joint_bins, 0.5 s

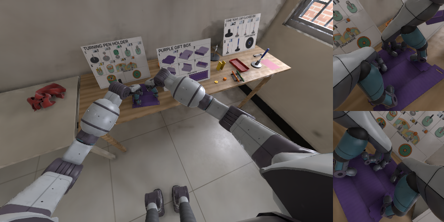R joints 61 23 -54 88 34 -62 20, 765 10 2, -1 0 -100, 86 50 0, 29, tips 24 24 132, 25 93 135, 8 55 93. L joints 45 27 -34 99 28 -66 29, 731 99 1, -2 -17 -98, -98 18 -1, 31, tips 25 -23 133, 24 -93 135, 8 -54 93. Torso joints 497. Base. Camera 170 -11 670, 53 -8 -85, -16 -99 0

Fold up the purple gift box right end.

129 137 129 137 142 136 111 66 127 126 129 128 128 128 128 128 128 128 128 128 128 128 128 128 72 128 126 128 128 129 128 128 128 128 128 128 128 128
